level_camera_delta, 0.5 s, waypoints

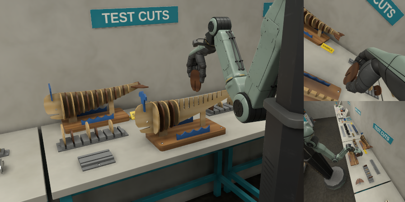R 190 273 1166, -3 100 7, -34 -8 94, 64, tips 19 14 149, 27 105 150, 5 89 148, -16 93 145. Base. Camera 1307, -2 31 95, 100 5 0

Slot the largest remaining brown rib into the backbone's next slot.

R425480410499499501485t504525497i499477498m500500500r500501500 B500500500
